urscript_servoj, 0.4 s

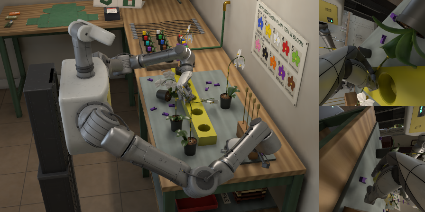R joints 52 28 -33 74 107 -97 -136, 637 -48 42, 15 69 -71, -98 21 0, 15, tips 16 29 122, 18 72 123, 7 47 81, -11 43 72. L joints 21 59 -8 104 113 -94 -118, 533 344 69, 38 -43 -82, 76 65 0, 0, tips 18 -43 122, 19 -59 124, 7 -47 71, -11 -45 63. Torso joints 697. Base. Camera 125 -1339 1163, 12 83 -54, 99 -16 -2
servoj([0.9121, 0.4899, -0.5840, 1.2996, 1.8694, -1.6948, -2.3705]) # right
rq_move(219) # right
set_thumb([0.016, 0.029, 0.122]) # right
set_index([0.018, 0.072, 0.123]) # right
set_middle([0.007, 0.047, 0.081]) # right
set_ring([-0.011, 0.043, 0.072]) # right
servoj([0.3646, 1.0380, -0.1374, 1.8147, 1.9756, -1.6402, -2.0522]) # left
rq_move(255) # left
set_thumb([0.018, -0.043, 0.122]) # left
set_index([0.019, -0.059, 0.124]) # left
set_middle([0.007, -0.047, 0.071]) # left
set_ring([-0.011, -0.045, 0.063]) # left
set_torso([0.697])
set_base([0.000, 0.000, 0.0000])

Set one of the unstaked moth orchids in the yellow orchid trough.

set_index([0.017, 0.073, 0.124]) # right
servoj([0.3115, 1.0610, -0.0457, 1.8432, 2.0392, -1.6227, -2.0992]) # left
set_thumb([0.018, -0.046, 0.121]) # left
set_index([0.019, -0.056, 0.122]) # left
set_middle([0.007, -0.047, 0.073]) # left
set_ring([-0.011, -0.045, 0.064]) # left
set_base([0.000, 0.000, -0.0002])
